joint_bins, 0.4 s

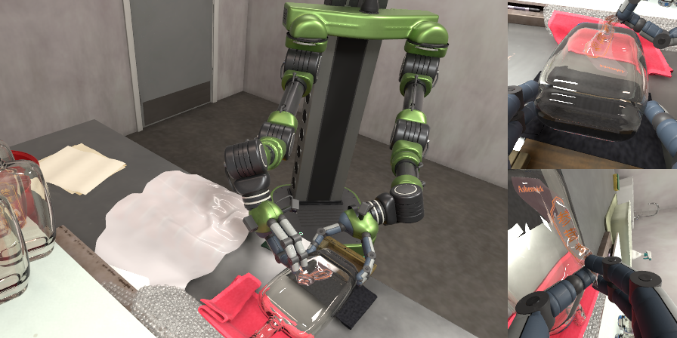R joints 23 64 53 25 -96 -41, 874 -393 865, 84 44 -31, 29 10 95, 0, tips 0 -4 146, 12 1 147, -12 5 148. L joints -26 67 28 69 -61 28, 820 -287 806, 69 -63 -35, -67 -74 0, 103, tips 0 60 146, 12 -59 147, -12 -60 147. Torso joints 268. Camera 1350 -570 1403, -83 13 -55, 11 99 7

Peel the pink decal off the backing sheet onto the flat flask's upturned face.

126 153 80 111 138 110 0 128 128 128 128 128 128 128 128 128 128 128 128 128 128 128 178 128 128 128 128 128 128 128 128 128 128
